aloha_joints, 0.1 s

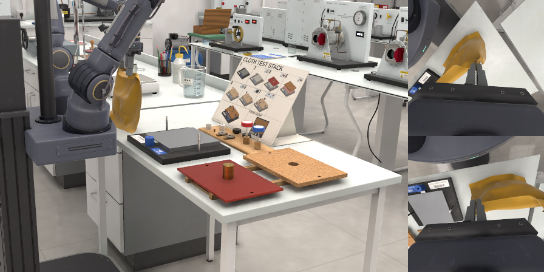R joints -17 35 46 104 -32 75 -99, 294 51 229, -6 0 -100, 7 100 -1, 2. L joints 1 1 10 117 -22 67 151, 338 227 228, -1 0 -100, 74 67 -1, 2. Torso joints 525. Base. Camera -484 -1865 593, 48 83 -28, 87 -49 2
[0.010, 0.017, 0.167, 2.041, -0.376, 1.176, 2.628, 0.02, -0.300, 0.606, 0.803, 1.807, -0.552, 1.310, -1.721, 0.02, 0.525, 0.000, 0.000, 0.000]

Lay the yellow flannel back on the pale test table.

[0.027, 0.152, 0.144, 2.002, -0.422, 1.073, 2.644, 0.01, -0.266, 0.702, 0.752, 1.758, -0.608, 1.280, -1.779, 0.01, 0.525, 0.000, 0.000, 0.000]
